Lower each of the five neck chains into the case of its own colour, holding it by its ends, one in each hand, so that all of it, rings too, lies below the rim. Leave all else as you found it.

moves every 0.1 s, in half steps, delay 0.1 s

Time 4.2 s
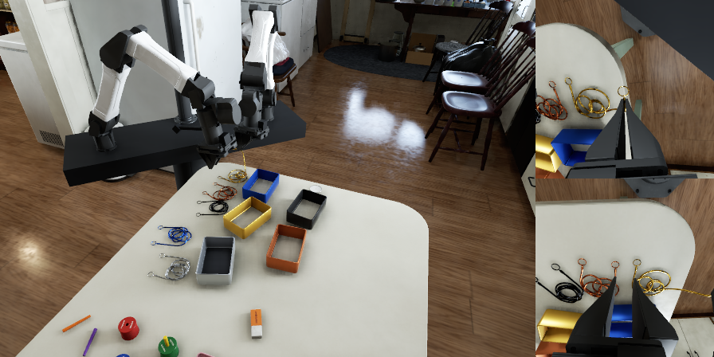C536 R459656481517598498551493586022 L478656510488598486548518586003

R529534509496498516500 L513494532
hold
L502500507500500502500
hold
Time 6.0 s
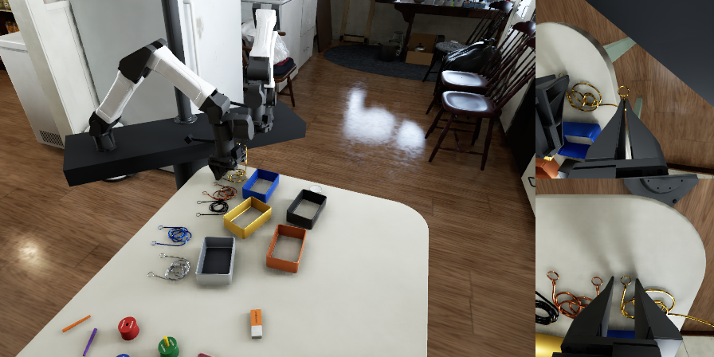C536 R462669485510599496550498587028 L480654515488598482546522586003

hold
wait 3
R496498499502506500500 L503482488496502501500
R506460493502510492500 L507464473489502501500
R516424487502512484500 L511440455484502500500
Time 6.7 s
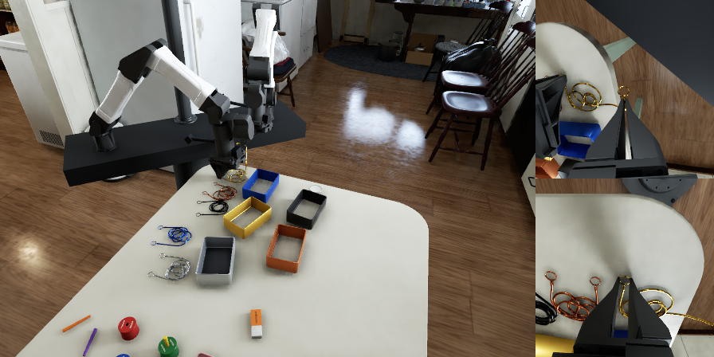C536 R462668485511599497551497586013 L480654515488598482546522586003

R528390478498516475500 L516424444477504501500
R538364470496520466500 L517408438471506499500
R540348471495522462500 L520396437467506498500
R533344475498522460500 L518384443466508498500
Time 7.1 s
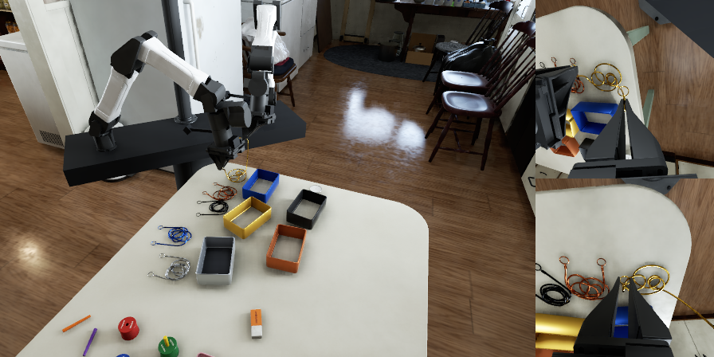C536 R464655482520598496557492582013 L483642506487595470548532582003

R523346481499520463500 L516374450463510499500
R516346485501520461500 L513364456464512497500
R514344487501520461500 L508358461462514497500
R511344488500520459500 L505358464462516495500
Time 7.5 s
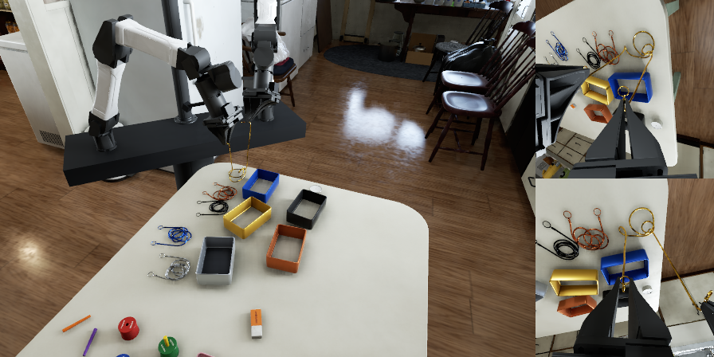C536 R469629478541591491564478574013 L486621496487586451553548570003

R512340486500520457500 L502360466462518495500
R511338482499520452500 L504364460463518493500
R513336472498520448500 L506372452463516493500
R509344463498522450500 L510384436465514491500
